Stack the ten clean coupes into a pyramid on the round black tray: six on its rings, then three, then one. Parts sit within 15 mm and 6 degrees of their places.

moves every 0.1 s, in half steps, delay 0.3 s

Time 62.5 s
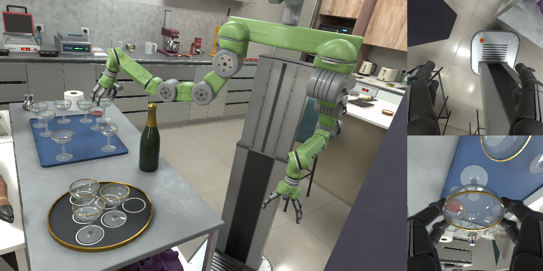C524 R384623598469594514458500409082t519449647i518547646m482545646r482451647e472590565 L609684486500600500413500549126t518574647i518426647m482426647r482574647e658604543

R473412422498474499500
R473422411500470500500
R474440403500464500500
R477454395500462500500
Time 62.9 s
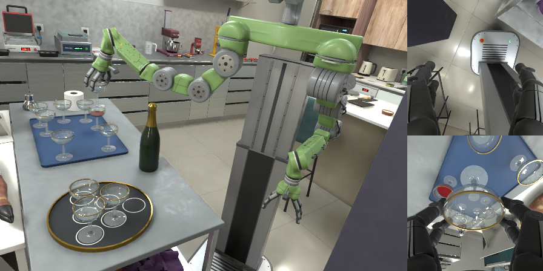C524 R379602587467594511469500405082t519449647i518547646m482545646r482451647e467576562 L609684486500600500413500549126t518574647i518426647m482426647r482574647e658604543

R482470393500460500500
R488482393500460500500
R494492395499460502500
R500500397497460501500
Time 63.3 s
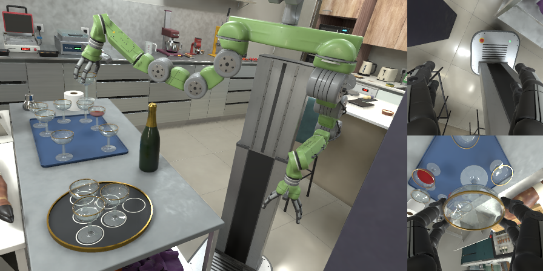C524 R373589568466594503493500400082t519449647i518547646m482545646r482451647e462566555 L609684486500600500413500549126t518574647i518426647m482426647r482574647e658604543

R508506403498460499500
R515508403500458500500
R520508405499460502500
R526506407499460502500
